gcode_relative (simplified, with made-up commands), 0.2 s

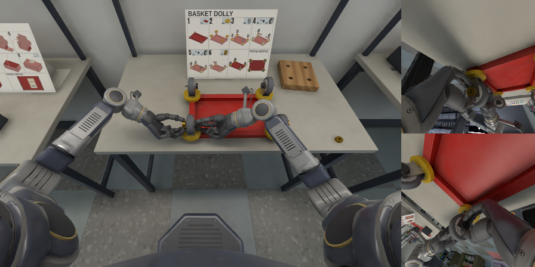R 474 7 86, -2 100 0, 17 1 -99, 18, tips 16 30 125, 24 62 125, 6 63 125, -10 43 56, -22 42 51. L 471 72 85, 3 -100 0, 31 1 95, 26, tips 16 -26 124, 23 -68 125, 6 -65 125, -10 -41 58, -22 -40 53. Base. Head 0 57. Camera 103 0 598, 54 0 -84, 0 -100 0

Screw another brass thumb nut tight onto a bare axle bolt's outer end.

T1 G91 G1 X0.0 Y0.0 Z0.0 A0.5 B-17.1 C-0.4 S3.6
T2 G91 G1 X-0.9 Y0.2 Z0.9 A-0.5 B17.3 C-0.6 S21.8
T2 M100 (thumb) -0.7 -1.9 0.2
T2 M100 (index) 0.8 -0.7 0.0
T2 M100 (middle) 1.0 0.4 0.0
T2 M100 (ring) 0.1 0.5 7.9
T2 M100 (little) 0.4 1.1 6.4
